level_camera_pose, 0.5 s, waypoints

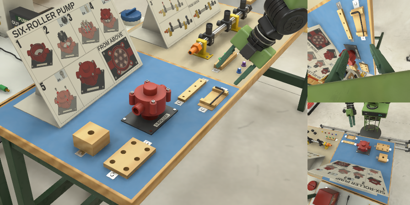R 218 665 1056, -50 86 14, 71 49 -50, 60. Camera 795, 1 59 81, 100 -1 0
R555666514450586514571549450060

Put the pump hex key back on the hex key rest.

R555664513450586513572549450060
